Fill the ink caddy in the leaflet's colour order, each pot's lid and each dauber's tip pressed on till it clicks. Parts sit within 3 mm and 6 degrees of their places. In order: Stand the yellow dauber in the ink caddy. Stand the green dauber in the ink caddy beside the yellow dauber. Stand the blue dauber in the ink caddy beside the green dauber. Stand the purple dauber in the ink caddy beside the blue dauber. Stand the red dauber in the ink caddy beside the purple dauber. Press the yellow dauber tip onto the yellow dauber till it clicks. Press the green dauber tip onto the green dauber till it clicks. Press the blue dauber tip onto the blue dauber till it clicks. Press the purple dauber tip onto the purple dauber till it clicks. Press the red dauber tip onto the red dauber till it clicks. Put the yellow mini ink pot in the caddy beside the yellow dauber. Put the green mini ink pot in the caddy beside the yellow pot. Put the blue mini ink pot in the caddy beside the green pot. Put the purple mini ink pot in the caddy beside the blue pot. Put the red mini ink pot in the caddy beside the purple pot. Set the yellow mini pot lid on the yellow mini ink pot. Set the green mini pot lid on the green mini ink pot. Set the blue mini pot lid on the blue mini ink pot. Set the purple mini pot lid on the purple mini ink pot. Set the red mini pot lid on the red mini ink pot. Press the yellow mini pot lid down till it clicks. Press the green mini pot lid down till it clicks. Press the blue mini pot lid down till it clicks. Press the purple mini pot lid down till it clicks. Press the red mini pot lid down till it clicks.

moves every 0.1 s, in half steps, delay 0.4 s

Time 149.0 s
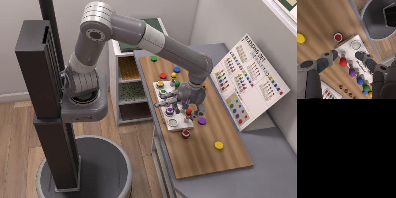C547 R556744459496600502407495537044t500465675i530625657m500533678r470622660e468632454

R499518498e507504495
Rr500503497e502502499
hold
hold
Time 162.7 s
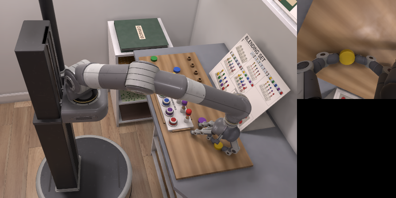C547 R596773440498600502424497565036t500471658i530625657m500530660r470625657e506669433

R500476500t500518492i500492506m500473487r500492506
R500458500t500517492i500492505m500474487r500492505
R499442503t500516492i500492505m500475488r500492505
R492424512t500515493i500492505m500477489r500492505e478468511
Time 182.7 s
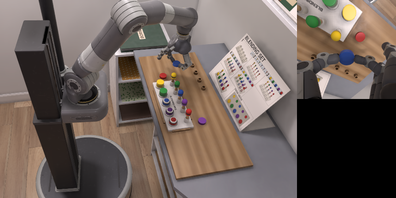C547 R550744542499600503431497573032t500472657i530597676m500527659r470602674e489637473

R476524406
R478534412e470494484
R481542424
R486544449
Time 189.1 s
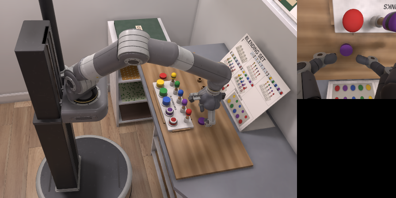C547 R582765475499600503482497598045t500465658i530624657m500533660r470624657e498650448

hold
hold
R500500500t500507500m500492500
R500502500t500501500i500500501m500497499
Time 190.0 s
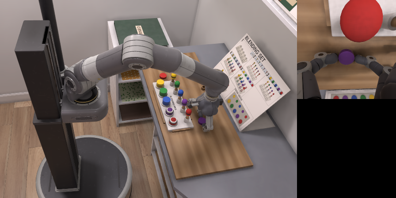C547 R582773475499600503482497598039t500467658i530625657m500529659r470624657e501654447

Rt500519490i500492506m500471481
R500490500t500517492i500493506m500473485r500490508
R498476501t500518492i500495504r500494504
R500460500i500497502m500474487r500496503
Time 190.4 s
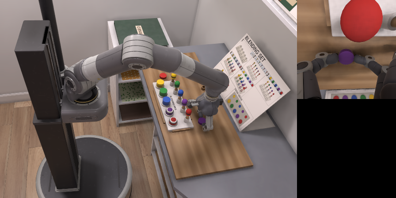C547 R582773475499600503482497598034t500470658i530622660m500527660r470624657e501653447

R500444500t500517493i500497502m500475488
R497422499t500516493i500497502m500476489r500501499
R492408501500498500500t500515493i500497502m500477489e461468511
R472408507500490500500t500514494m500478490e452462510
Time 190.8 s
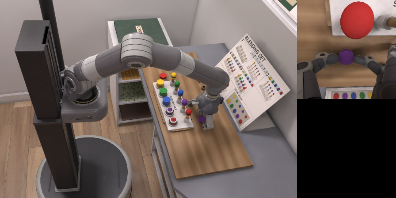C547 R581770475499600503482497598032t500471657i530612668m500526658r470608670e500652447

R454418510501480502500
R436436512501472502500t500513494m500479490
R424458515500468500500r500504497
R419478517498466501500m500479491
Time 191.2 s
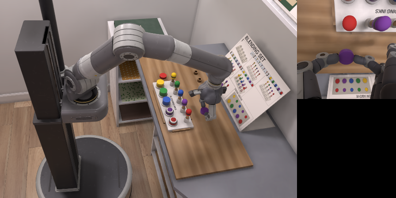C547 R580752475500600503480497598032t500471658i530608670m500526659r470605672e493646449

R417494518499466503500m500480491
R419516517501466502500t500513495
R420532516501466502500
R432550514501472502500
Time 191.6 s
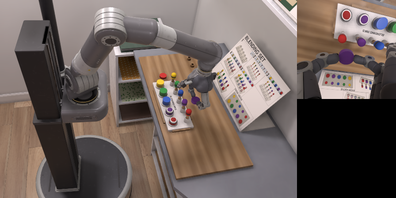C547 R565740478500600503459497591032t500471658i530607671m500526659r470603674e478636454

R448564510501478502500
R468562506501486502500
R486550503
R496532501
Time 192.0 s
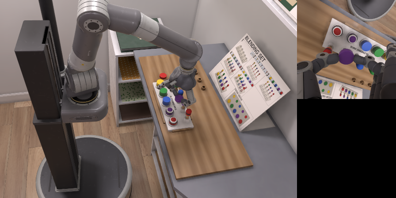C547 R548744482499600502437498578032t500471658i530607671m500526659r470602674e464629461

R500516500
R499506498
hold
hold
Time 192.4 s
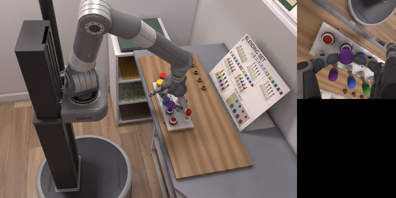C547 R542756483498600502431497572032t500471658i530607671m500526659r470601674e465630459

Rt500512495m500481491
R501500502
R501504504
R503508503
R503508501
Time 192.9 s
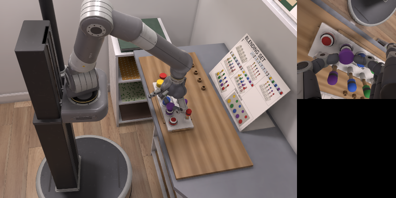C547 R542758483498600502431497572032t500471658i530607671m500526659r470601674e467630458

R501508502
R500510500
R500510500
R500510500
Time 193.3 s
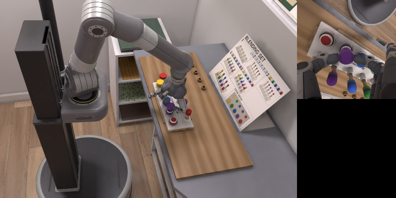C547 R542759483498600502431497572032t500471658i530607671m500526659r470601674e468631457

R500508500
R500508500
R500510500
R500510500
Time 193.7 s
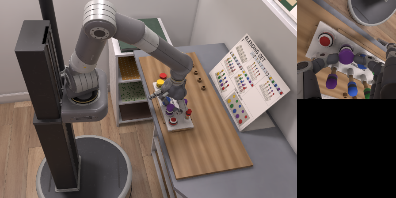C547 R542761483498600502431497572032t500471658i530607671m500526659r470601674e469632456

R500510500
R498510501
R500510500
R500506500
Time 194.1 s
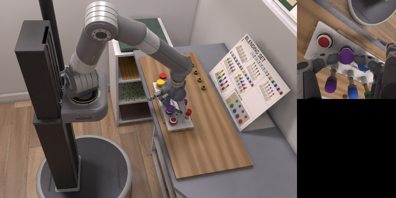C547 R542763483498600502431497572032t500471658i530607671m500526659r470601674e471632455

Rm500479490
hold
Rt500513495m500478490
Rt500511496m500481492r500506497
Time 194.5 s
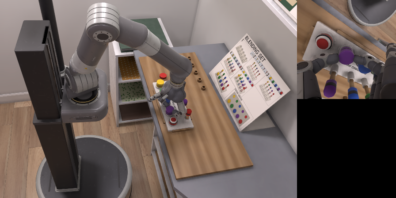C547 R542765483498600502431497572032t500471657i530607671m500526659r470601674e472633455

Rt500505498m500492497r500502499
R500500500t500499500m500500501r500499500
Rt500498500m500501500r500497502
Rt500497500m500502500
Rt500496500m500503500r500497502
Ri500503498m500503500r500504498
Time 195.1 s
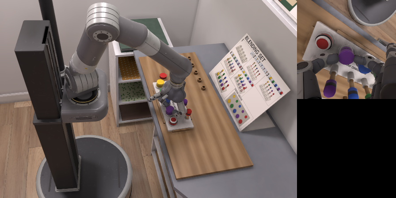C547 R542765483498600502431497572032t500471657i530607671m500526659r470604673e472633455

R500488500m500503500e492500497
R501472502500498500500i500508495r500510494
R500450506500496500500i500509493r500508495
R498434516500494500500i500508494m500501501r500508495
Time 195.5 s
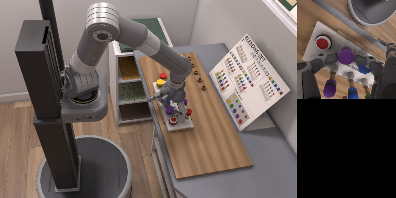C547 R542765483498600502431497572039t500467657i530607671m500529659r470601675e472633455

R496430538500486500500r500508494
R495432562500478500500i500505496r500507495
R494442582501472502500i500505496r500508493
R492456594501468502500i500505496r500509493
